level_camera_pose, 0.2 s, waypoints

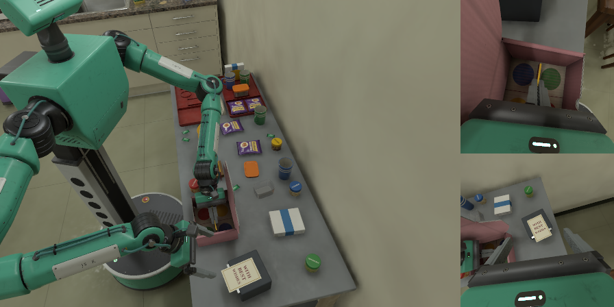R -98 781 345, 64 76 5, 9 -1 -100, 110. L -113 995 575, 11 86 -51, -98 0 -20, 2. Base. Camera 1045, -4 73 68, 100 5 0
R475695336564576505509499400110 L472749394511586449402500480002 B500500500

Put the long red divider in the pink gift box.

R476695336564577505509499400110 L472750394511586450402500480000
